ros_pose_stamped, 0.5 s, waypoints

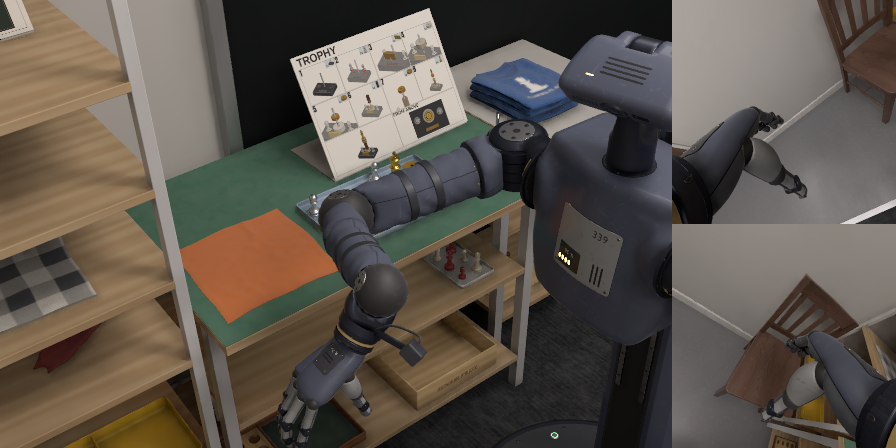R 611 9 947, 0 0 -100, 100 0 0, 96, tips 15 -12 123, 21 106 124, 4 106 125, -13 107 122, -28 104 102. L 408 455 1006, 0 0 -100, -100 0 0, 96, tips 15 12 123, 21 -106 124, 4 -106 125, -13 -107 122, -28 -104 102. Base. Camera 995 759 1918, -39 -71 -59, -85 52 -6
right_pose: {position: {x: 0.6110, y: 0.0088, z: 0.9467}, orientation: {x: 0.707, y: 0.707, z: -0.001, w: 0.000}}
right_gripper: {position: 0.0960}
right_thumb: {thumb_x: 0.0149, thumb_y: -0.0120, thumb_z: 0.1231}
right_index: {index_x: 0.0211, index_y: 0.1056, index_z: 0.1242}
right_middle: {middle_x: 0.0039, middle_y: 0.1062, middle_z: 0.1253}
right_ring: {ring_x: -0.0125, ring_y: 0.1067, ring_z: 0.1216}
right_little: {little_x: -0.0282, little_y: 0.1044, little_z: 0.1022}
left_pose: {position: {x: 0.4084, y: 0.4548, z: 1.0062}, orientation: {x: 0.707, y: -0.707, z: 0.000, w: 0.001}}
left_gripper: {position: 0.0960}
left_thumb: {thumb_x: 0.0150, thumb_y: 0.0120, thumb_z: 0.1231}
left_index: {index_x: 0.0211, index_y: -0.1056, index_z: 0.1242}
left_middle: {middle_x: 0.0040, middle_y: -0.1062, middle_z: 0.1253}
left_ring: {ring_x: -0.0126, ring_y: -0.1069, ring_z: 0.1215}
left_little: {little_x: -0.0282, little_y: -0.1044, little_z: 0.1022}
base: {forward: 0.0000, left: 0.0000, turn_left: 0.000}

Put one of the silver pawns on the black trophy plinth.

right_pose: {position: {x: 0.6093, y: 0.0066, z: 0.9486}, orientation: {x: 0.707, y: 0.707, z: 0.000, w: 0.000}}
left_pose: {position: {x: 0.4080, y: 0.4533, z: 1.0078}, orientation: {x: 0.707, y: -0.707, z: 0.000, w: 0.000}}
base: {forward: 0.0092, left: -0.0010, turn_left: -0.211}
